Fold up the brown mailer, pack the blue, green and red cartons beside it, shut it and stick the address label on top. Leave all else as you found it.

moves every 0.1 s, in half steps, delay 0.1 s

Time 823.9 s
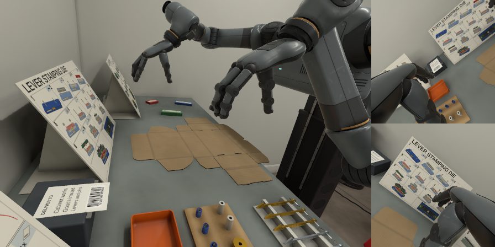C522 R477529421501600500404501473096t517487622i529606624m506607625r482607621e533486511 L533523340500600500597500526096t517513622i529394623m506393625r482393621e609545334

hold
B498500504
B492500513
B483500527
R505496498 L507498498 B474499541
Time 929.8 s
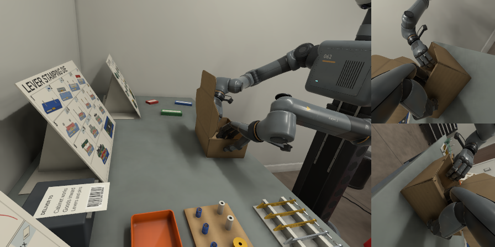C522 R538582454455589493514499401004t517539621i525559622m506559624r486561620e610533549 L548579399452586518513527405013t514465620i525435624m506435624r486436621e657538372

hold
hold
hold
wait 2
L494510504
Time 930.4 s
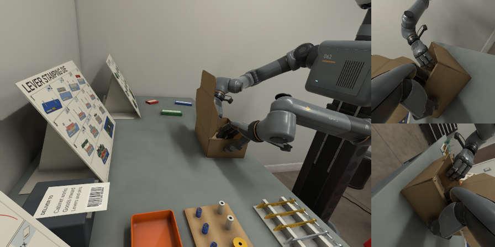C522 R538582454455589493514499401004t517539621i525559622m506559624r486561620e610533549 L548579399452586518513527405013t514465620i525435624m506435624r486436621e657538372

hold
hold
hold
hold
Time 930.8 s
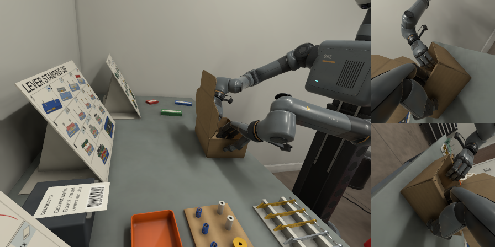C522 R538582454455589493514499401004t517539621i525559622m506559624r486561620e610533549 L548579399452586518513527405013t514465620i525436624m506435624r486436621e657538372

hold
hold
hold
hold
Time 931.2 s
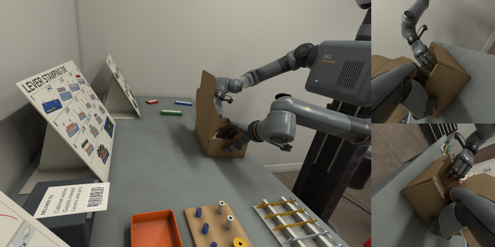C522 R538582454455589493514499401004t517539621i525559622m506559624r486561620e610533549 L548579399452586518513527405013t514465620i525436624m506436623r486436621e657538372

hold
hold
hold
hold
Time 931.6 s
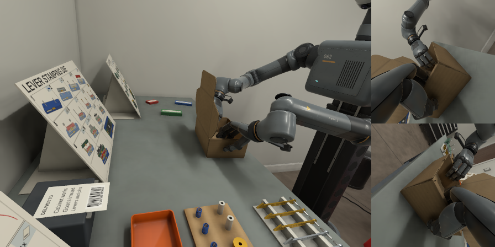C522 R538582454455589493514499401004t517539621i525559622m506559624r486561620e610533549 L548579399452586518513527405012t514465620i525436624m506436623r486436621e657538372

hold
hold
hold
hold
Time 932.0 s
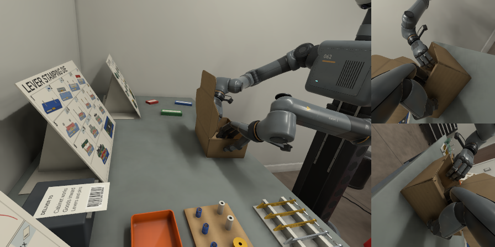C522 R538582454455589493514499401004t517539621i525559622m506559624r486561620e610533549 L548579399452586518513527405012t514465620i525436623m506436623r486436621e657538372

hold
hold
hold
hold
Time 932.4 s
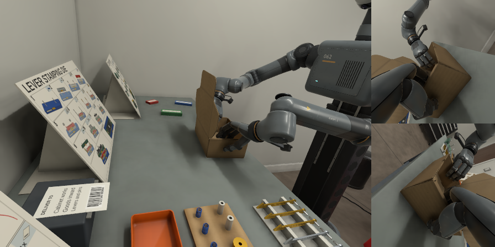C522 R538582454455589493514499401004t517539621i525559622m506559624r486561620e610533549 L548579399452586518513527405012t514465620i525436623m506436623r486436621e657538372

hold
hold
hold
hold
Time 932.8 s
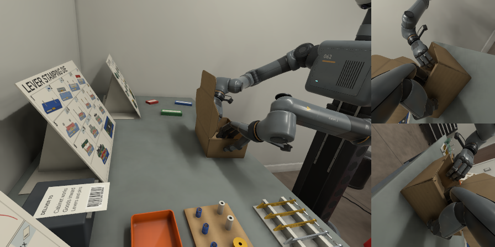C522 R538582454455589493514499401004t517539621i525559622m506559624r486561620e610533549 L548579399452586518513527405012t514465620i525437623m506436623r486436621e657538372

hold
hold
Rt506523489i499490497m500492497r500499500
hold
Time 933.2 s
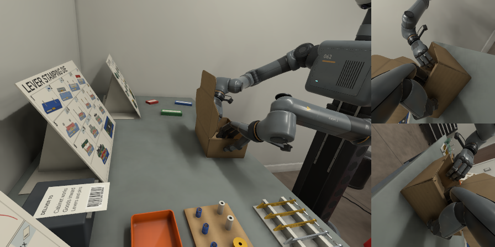C522 R538582454455589493514499401004t517539621i525559622m506559624r486561620e610533549 L548579399452586518513527405012t514465620i525437623m506436623r486436621e657538372

hold
hold
L494510504
L495508502
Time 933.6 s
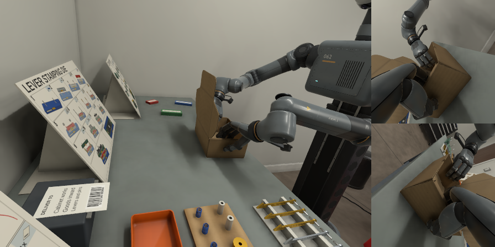C522 R538582454455589493514499401004t517538621i525558623m506559624r486561620e610533549 L548579399452586518513527405011t514465620i525437623m506436623r486436621e657538372

L496506500
L496504500505500498500
L496502499t507481493i499511496m500507497r500505499
L495500496
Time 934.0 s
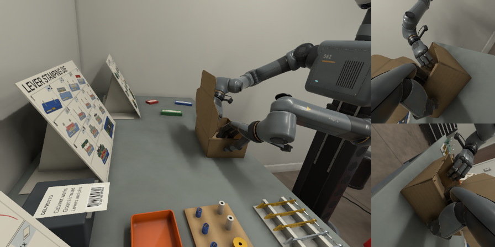C522 R538582454455589493514499401004t517539621i525558623m506559624r486561620e610533549 L548578399453586519513528405010t514464620i525437623m506437623r486436621e657538372

L495498496
Lt506479493i499514496m500510497r500506498
L496498499504498501500t505479492
Lt505478492
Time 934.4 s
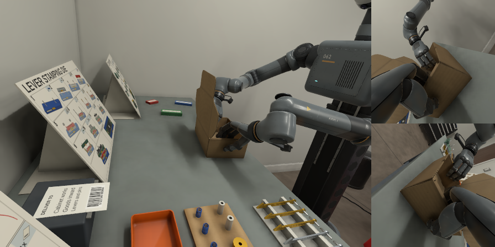C522 R538582454455589493514499401004t517539621i525559623m506559624r486561620e610533549 L548578399453586520513529405008t515464621i525439623m506438624r486437621e657538372

L498500499
Li499510496
hold
Lt505477490i499511496m500510496r500506498
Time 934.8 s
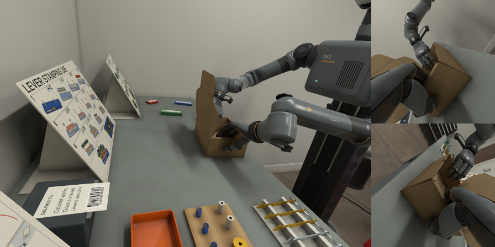C522 R538582454455589493514499401004t517539621i525558623m506559624r486561620e610533549 L548578398452586520513529405004t515462621i525442623m506440623r486437621e657538372

L497504501498500499500
L497506501493500497500
L497508503486498497500i499510496
L497510503482498497500
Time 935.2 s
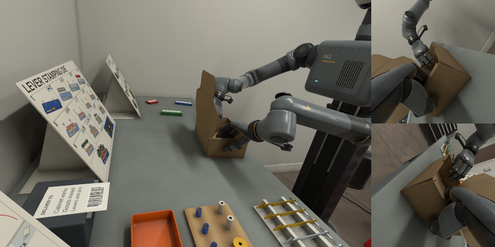C522 R538582454455589493514499401004t517539621i525558623m506559624r486561620e610533549 L548578399454587515513524404004t515462621i524443623m506441623r486438621e657537371

L497516503480500497500
L497520503478500496500
L497524503478498496500
L496528505478498496500
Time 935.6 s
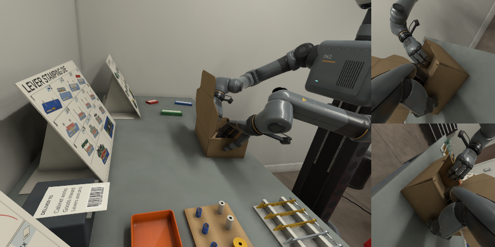C522 R538582454455589493514499401004t517539621i525559623m506559624r486561620e610533548 L548578399454589501514508401004t515462621i524443623m506441623r486440620e656536370

R501518498 L496530505481500495500
Rt504523490i499490496r500499500 L497532503485500494500t505476489i499512495m500506498r500502500
R501518498 L497532503491500495500
hold
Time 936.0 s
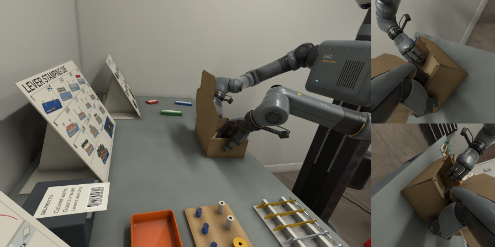C522 R538582454455589493514499401004t517539621i525559623m506559624r486561620e610533548 L548579399455589492514498401004t515463621i524443623m506442622r486442620e656535370

R500518500
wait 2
R501516498t503517493i499493497m500494497 L497530501t504482493i499508497m500504499r500501500
R501514498t501505498i500498499m500498499 L497528501t501495499i500502500m500501500
R500510500t500499500i500501500m500501500r500501500 L497526501t500501500i500499500m500499500r500499500
